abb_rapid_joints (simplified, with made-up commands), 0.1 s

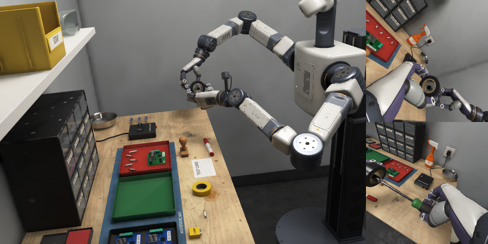R joints -43 123 47 109 99 -39 54, 570 -210 165, 0 40 -92, 100 4 2, 24, tips 15 27 124, 21 65 126, 4 67 125, -13 67 121, -27 62 109. L joints 60 37 -59 115 33 -32 140, 571 -41 210, 9 -99 5, -97 -8 24, 54, tips 15 -11 124, 24 -80 126, 6 -80 126, -11 -43 56, -22 -42 51. Torso joints 643. Base. Camera 798 1356 684, -10 -91 -40, -98 15 -9
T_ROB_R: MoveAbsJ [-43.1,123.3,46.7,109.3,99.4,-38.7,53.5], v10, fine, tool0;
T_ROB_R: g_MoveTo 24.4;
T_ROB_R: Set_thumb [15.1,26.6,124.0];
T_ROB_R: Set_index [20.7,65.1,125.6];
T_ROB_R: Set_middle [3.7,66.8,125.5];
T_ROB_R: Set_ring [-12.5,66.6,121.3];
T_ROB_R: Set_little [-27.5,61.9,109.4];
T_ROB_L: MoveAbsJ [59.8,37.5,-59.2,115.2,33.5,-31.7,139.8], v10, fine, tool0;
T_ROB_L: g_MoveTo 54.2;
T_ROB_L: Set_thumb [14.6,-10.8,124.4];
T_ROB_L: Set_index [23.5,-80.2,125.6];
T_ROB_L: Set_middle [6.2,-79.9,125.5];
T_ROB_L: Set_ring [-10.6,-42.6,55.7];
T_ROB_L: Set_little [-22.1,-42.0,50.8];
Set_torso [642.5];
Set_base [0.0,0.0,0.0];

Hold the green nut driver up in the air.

T_ROB_R: MoveAbsJ [-43.0,123.2,46.8,109.2,99.5,-38.7,53.5], v10, fine, tool0;
T_ROB_R: g_MoveTo 9.9;
T_ROB_R: Set_thumb [15.6,54.6,114.0];
T_ROB_R: Set_index [20.2,49.0,120.3];
T_ROB_R: Set_middle [3.8,57.2,122.5];
T_ROB_R: Set_ring [-12.1,63.2,120.8];
T_ROB_L: MoveAbsJ [57.7,31.7,-59.1,113.4,28.3,-34.2,140.7], v300, fine, tool0;
T_ROB_L: g_MoveTo 39.2;
T_ROB_L: Set_thumb [16.1,-31.9,121.4];
T_ROB_L: Set_index [22.5,-69.8,124.4];
T_ROB_L: Set_middle [6.3,-68.5,123.0];
T_ROB_L: Set_ring [-10.3,-42.5,55.8];
T_ROB_L: Set_little [-21.7,-42.0,50.8];
